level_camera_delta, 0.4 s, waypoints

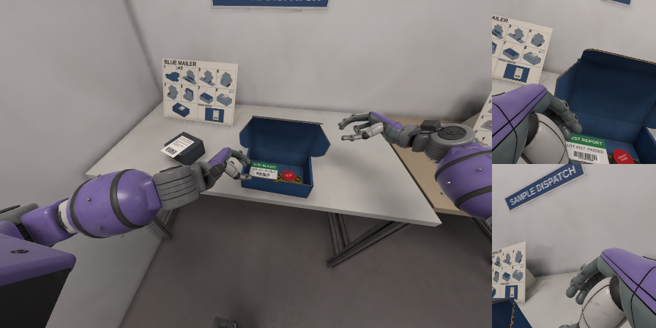R 325 322 446, -81 54 24, 14 -21 97, 36, tips 15 21 124, 24 72 125, 6 72 125, -10 40 66. L 2 367 320, 71 68 18, 15 11 -98, 36, tips 15 -21 124, 24 -72 126, 6 -72 125, -10 -40 66. Base. Head 12 47. Camera 1382, 0 73 68, 100 0 0

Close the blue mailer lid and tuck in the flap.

R501500500500500500499t500499500i500500500m500500500r500500499 L440490550499500502499t500500500r500500500 B500500500 E498499
